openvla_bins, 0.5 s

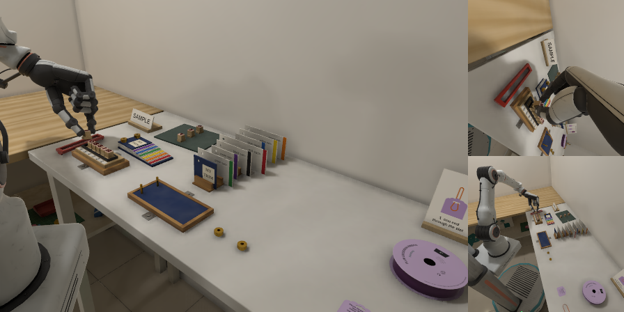R -411 -82 939, 46 89 -6, 58 -25 78, 1, tips 30 47 177, 30 81 179, 8 57 91, -14 53 84, -30 53 77. Base. Camera 444, 4 -90 -44

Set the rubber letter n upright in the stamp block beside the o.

128 131 129 128 128 128 0 128 128 128 128 128 128 128 128 128 128 128 128 128 128 128 128 128 128
